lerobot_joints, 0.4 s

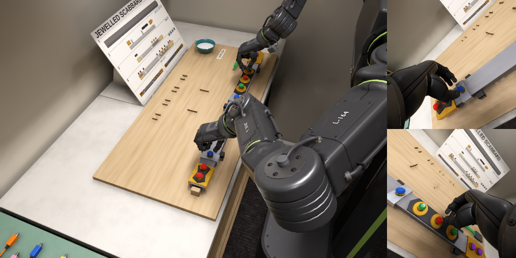R joints 79 55 -108 134 28 -74 92, 424 -163 104, 0 -1 -100, 100 0 0, 2, tips 13 32 104, 20 47 105, 5 46 105, -9 34 55, -18 33 50. L joints 76 68 -108 133 24 -63 86, 421 226 90, 1 0 -100, -100 -1 -1, 17, tips 12 -24 105, 20 -54 105, 6 -54 105, -8 -34 55, -18 -33 50. Torso joints 733. Base. Camera 237 763 744, 28 -64 -71, -93 -37 -3
{"right_j1.pos": 78.8, "right_j2.pos": 55.5, "right_j3.pos": -107.8, "right_j4.pos": 133.6, "right_j5.pos": 27.7, "right_j6.pos": -73.9, "right_j7.pos": 92.4, "right_grip.pos": 2, "right_thumb_x.pos": 12.7, "right_thumb_y.pos": 32.2, "right_thumb_z.pos": 103.8, "right_index_x.pos": 19.6, "right_index_y.pos": 47.2, "right_index_z.pos": 105.1, "right_middle_x.pos": 5.0, "right_middle_y.pos": 45.8, "right_middle_z.pos": 104.8, "right_ring_x.pos": -8.5, "right_ring_y.pos": 33.9, "right_ring_z.pos": 55.1, "right_little_x.pos": -17.5, "right_little_y.pos": 32.8, "right_little_z.pos": 49.7, "left_j1.pos": 76.0, "left_j2.pos": 68.4, "left_j3.pos": -108.2, "left_j4.pos": 133.1, "left_j5.pos": 24.1, "left_j6.pos": -63.4, "left_j7.pos": 86.2, "left_grip.pos": 22, "left_thumb_x.pos": 12.3, "left_thumb_y.pos": -24.4, "left_thumb_z.pos": 104.5, "left_index_x.pos": 20.1, "left_index_y.pos": -54.4, "left_index_z.pos": 105.3, "left_middle_x.pos": 5.5, "left_middle_y.pos": -54.3, "left_middle_z.pos": 105.3, "left_ring_x.pos": -8.4, "left_ring_y.pos": -33.7, "left_ring_z.pos": 55.2, "left_little_x.pos": -18.3, "left_little_y.pos": -33.1, "left_little_z.pos": 50.2, "t1.pos": 733.5, "forward.pos": 0.0, "left.pos": 0.0, "turn_left.pos": 0.0}

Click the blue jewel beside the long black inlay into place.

{"right_j1.pos": 83.8, "right_j2.pos": 31.6, "right_j3.pos": -113.9, "right_j4.pos": 127.2, "right_j5.pos": 31.6, "right_j6.pos": -81.2, "right_j7.pos": 108.3, "right_grip.pos": 5, "right_thumb_x.pos": 12.7, "right_thumb_y.pos": 31.2, "right_thumb_z.pos": 103.8, "right_index_x.pos": 19.6, "right_index_y.pos": 48.2, "right_index_z.pos": 105.1, "right_middle_x.pos": 5.0, "right_middle_y.pos": 47.8, "right_middle_z.pos": 104.8, "right_ring_x.pos": -8.5, "right_ring_y.pos": 33.9, "right_ring_z.pos": 56.0, "right_little_x.pos": -17.6, "right_little_y.pos": 32.9, "right_little_z.pos": 50.7, "left_j1.pos": 76.6, "left_j2.pos": 68.5, "left_j3.pos": -108.0, "left_j4.pos": 133.4, "left_j5.pos": 25.5, "left_j6.pos": -63.8, "left_j7.pos": 85.5, "left_grip.pos": 10, "left_thumb_x.pos": 12.3, "left_thumb_y.pos": -29.6, "left_thumb_z.pos": 104.5, "left_index_x.pos": 20.0, "left_index_y.pos": -50.1, "left_index_z.pos": 105.4, "left_middle_x.pos": 5.5, "left_middle_y.pos": -50.3, "left_middle_z.pos": 105.4, "left_ring_x.pos": -8.5, "left_ring_y.pos": -34.3, "left_ring_z.pos": 55.4, "left_little_x.pos": -18.1, "left_little_y.pos": -33.2, "left_little_z.pos": 50.5, "t1.pos": 733.3, "forward.pos": -0.1, "left.pos": -0.1, "turn_left.pos": 0.0}
